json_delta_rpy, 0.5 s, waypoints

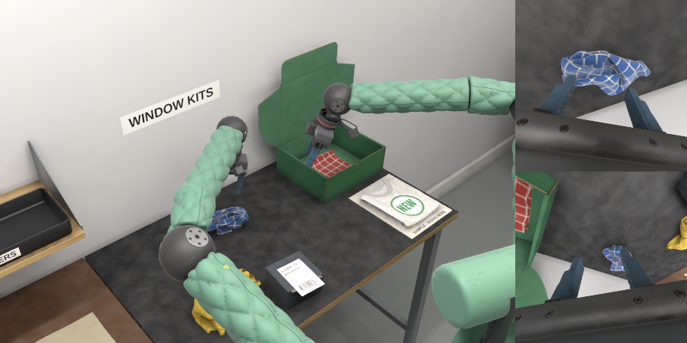R 806 -229 246, 24 25 -94, -72 70 0, 54. L 928 3 162, 9 11 -99, 51 85 15, 73. Base. Camera -197 761 1223, 63 -50 -59, -63 -78 -2

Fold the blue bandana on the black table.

{"right": {"position": {"x": 0.3, "y": 0.3, "z": -0.1}, "rotation": {"roll": 0.1, "pitch": 0.0, "yaw": 0.0}}, "left": {"position": {"x": -17.9, "y": -14.2, "z": -9.6}, "rotation": {"roll": 10.4, "pitch": -5.4, "yaw": -16.4}, "grip": 0.53}, "base": {"forward": 0.0, "left": 0.3, "turn_left": 0.0}}
